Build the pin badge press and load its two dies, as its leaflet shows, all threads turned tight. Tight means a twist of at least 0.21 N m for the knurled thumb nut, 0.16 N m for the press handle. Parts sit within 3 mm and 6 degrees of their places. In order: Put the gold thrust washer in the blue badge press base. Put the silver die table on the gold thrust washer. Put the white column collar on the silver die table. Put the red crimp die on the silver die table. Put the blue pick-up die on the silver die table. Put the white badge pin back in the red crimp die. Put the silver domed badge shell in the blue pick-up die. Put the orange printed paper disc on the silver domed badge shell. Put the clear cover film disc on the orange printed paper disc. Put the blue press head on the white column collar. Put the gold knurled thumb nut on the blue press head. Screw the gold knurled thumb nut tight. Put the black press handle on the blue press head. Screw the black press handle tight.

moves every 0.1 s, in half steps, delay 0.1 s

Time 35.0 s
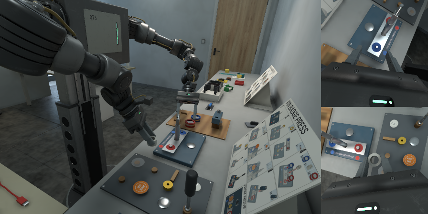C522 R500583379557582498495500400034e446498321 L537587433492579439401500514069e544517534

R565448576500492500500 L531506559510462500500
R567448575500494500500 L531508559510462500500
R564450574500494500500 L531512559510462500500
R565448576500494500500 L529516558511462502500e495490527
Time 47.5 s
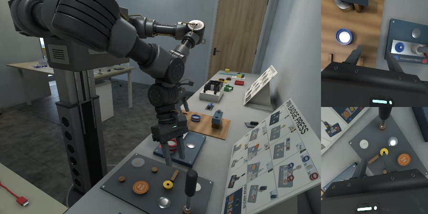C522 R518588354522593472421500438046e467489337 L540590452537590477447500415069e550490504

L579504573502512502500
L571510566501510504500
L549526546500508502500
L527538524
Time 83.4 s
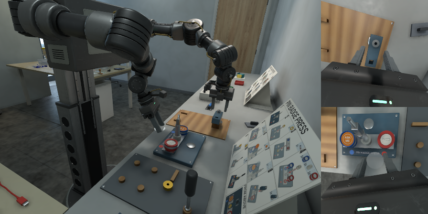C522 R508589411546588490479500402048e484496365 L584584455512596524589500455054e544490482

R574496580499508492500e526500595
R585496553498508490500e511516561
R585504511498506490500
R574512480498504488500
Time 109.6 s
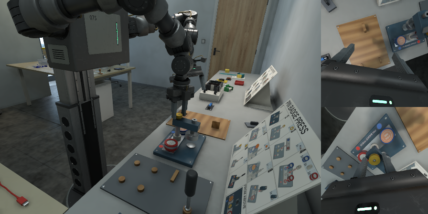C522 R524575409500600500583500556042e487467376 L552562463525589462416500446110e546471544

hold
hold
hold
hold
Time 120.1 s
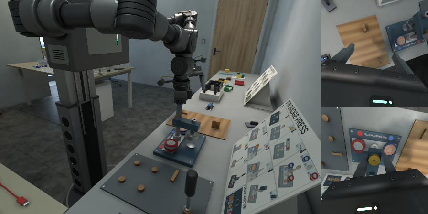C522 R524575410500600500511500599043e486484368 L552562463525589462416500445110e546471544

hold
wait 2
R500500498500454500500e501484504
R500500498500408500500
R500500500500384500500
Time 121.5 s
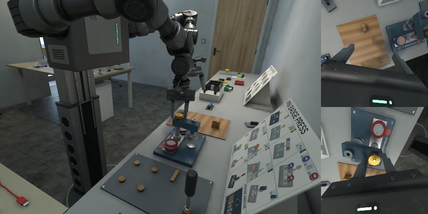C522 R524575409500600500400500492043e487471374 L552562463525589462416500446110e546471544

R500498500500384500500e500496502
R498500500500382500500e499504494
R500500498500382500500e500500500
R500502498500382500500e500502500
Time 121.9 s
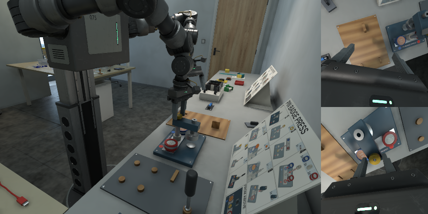C522 R524575410500600500439500421043e487469375 L552562463525589462416500446110e546471544

R500500500500382500500e500498502
R500500500500384500500e500500500
R500498500500382500500e500500500
R500500500500382500500e500502498
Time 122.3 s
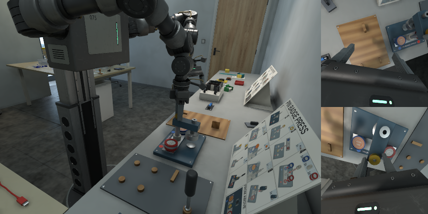C522 R524575409500600500517500402043e487469375 L552562463525589462416500446110e546471544

R500500500500382500500e500502498
R498500500500382500500e499502496
R498500500500384500500
R500500500500382500500e500498500
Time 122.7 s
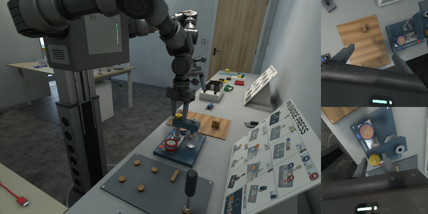C522 R524575409500600500585500447043e487469375 L552562463525589462416500446110e546471544

R500500500500380500500e500500500
R500500500500382500500e500502498
R500500498500390500500
R500498500500428500500
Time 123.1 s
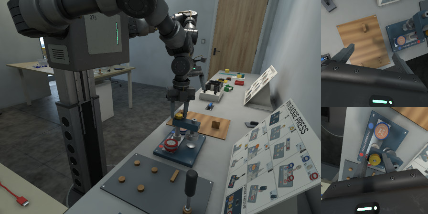C522 R524575409500600500596500527043e487469375 L552562463525589462416500446110e546471544

R500498500500472500500
hold
R500500500500500500460
R500500500500500500460 L500500500
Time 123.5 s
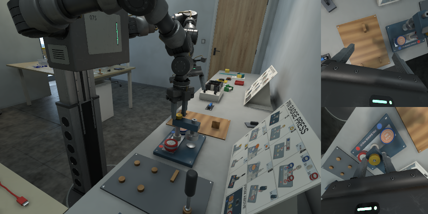C522 R524575409500600500583500556043e487467376 L552562463525589462416500446110e546471544

R500500500500500500460
R500500500500500500469
R500500500500508500500
R500500500500546500500
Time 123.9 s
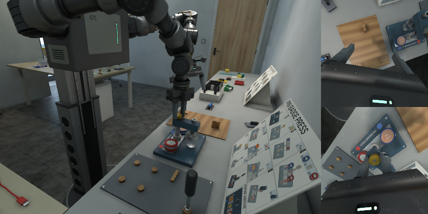C522 R524575409500600500583500556031e487467376 L552562463525589462416500446110e546471544

R500500500500590500500
R500500500500614500500
R498500500500618500500
R498500500500616500500
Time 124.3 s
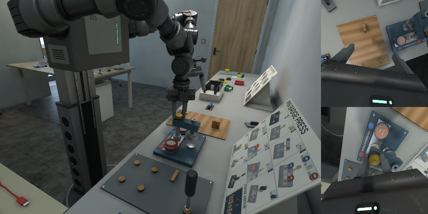C522 R524575409500600500600500507031e487471374 L552562463525589462416500446110e546471544

R498500500500616500500
R498500500500616500500
R498500500500620500500
R498500500500618498500
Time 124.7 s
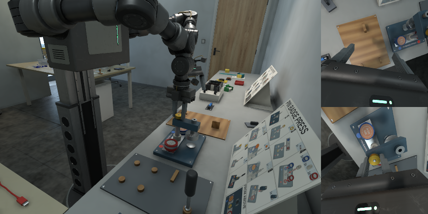C522 R524575409500600500573500432031e487478370 L552562463525589462416500446110e546471544

R498500500500618498500e498514490
R498500500500616500500e500504498
R498500500500618500500e500498502
R498500500500618500500e500504498
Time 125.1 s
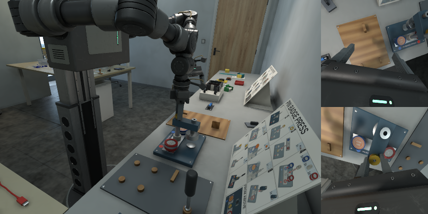C522 R524575409500600500499500400031e486481369 L552562463525589462416500445110e546471544

R498500500500618500500e500500500
R498500500500618500500e500506498
R498500500500618500500e500496502
R498500500500618500500e500498500
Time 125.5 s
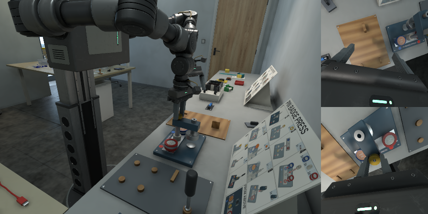C522 R524575409500600500425500434031e486482369 L552562463525589462416500446110e546471544

R498500500500618500500e500496500
R498500502500618498500e500502498
R498500502500618498500e500502498
R498500502500618500500e500504500
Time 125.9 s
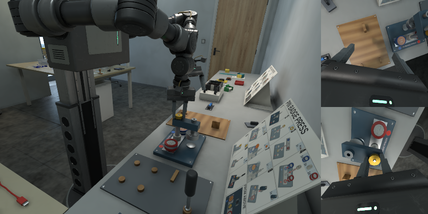C522 R524575409500600500401500510031e486481369 L552562463525589462416500446110e546471544

R498500502500618500500e500504500
R498500500500620500500e500500498
R498500500500622500500e500498500
R500500500500618500500
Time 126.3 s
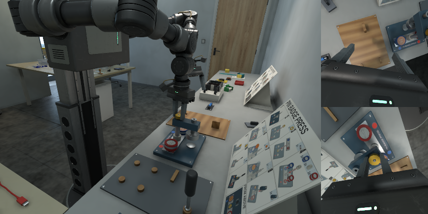C522 R524575409500600500441500580030e486482369 L552562463525589462416500446110e546471544

R500500500500610500500e499514494 Le500498500
R498500500500576500500
hold
hold
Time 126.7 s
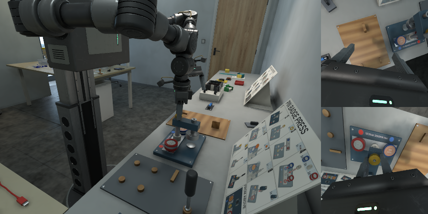C522 R524575409500600500507500600032e486484368 L552562463525589462416500446110e546471544

hold
R500500500500502500514
hold
hold
hold
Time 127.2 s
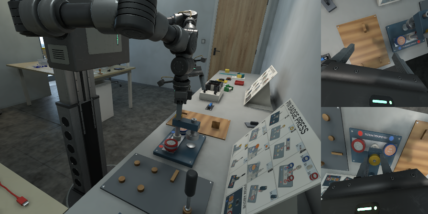C522 R524575409500600500510500600036e486484368 L552562463525589462416500446110e546471544

hold
hold
R500498500500476500500
R500498500500432500500e501480506
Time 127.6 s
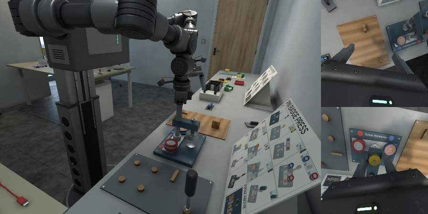C522 R524575409500600500509500600045e486484368 L552562463525589462416500446110e546471544

R500484498500420500500
R499458494500450500500
R498444470500478500500
R498456431500480500500e474458450
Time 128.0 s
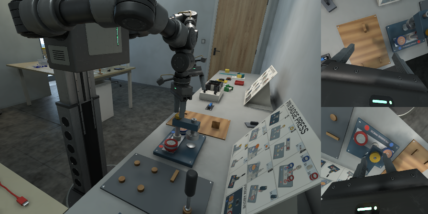C522 R524570408500600500468500595045e486478368 L552562463525589462416500446110e546472544

R498474399502474500500e466464435
R499486386502470500500
R499492384500470500500
R500492388498470500500
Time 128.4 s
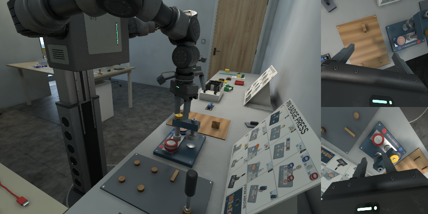C522 R524565388500600500451500587045e480471357 L552562463525589462416500446110e546471544

R498492389500470500500
R500490388500470500500
R497490387500470500500e469484463
R499492386498470500500e475486472
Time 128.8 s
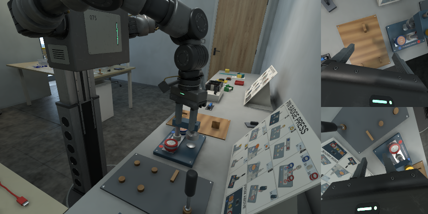C522 R524563366500600500433500575045e473469346 L552562463525589462416500446110e546471544

R499492386498468500500
R500490388500468500500e477502474
R500492390500470500500e481516475
R498498391500470500500e489524482
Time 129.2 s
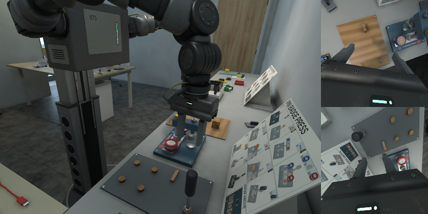C522 R525561343500600501419500558045e468467340 L552562463525589462416500446110e546471544

R497512409498476500500e496530489
R497532442498484500500e503538495
R500536476e503538495
Re502520498
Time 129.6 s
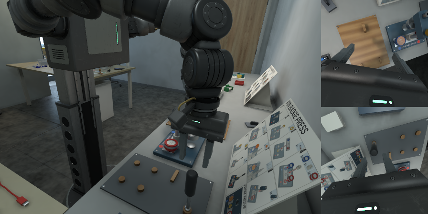C522 R524565327500600500411499546045e467473338 L552562463525589462416500446110e546471544

R502504500
hold
hold
R500518500
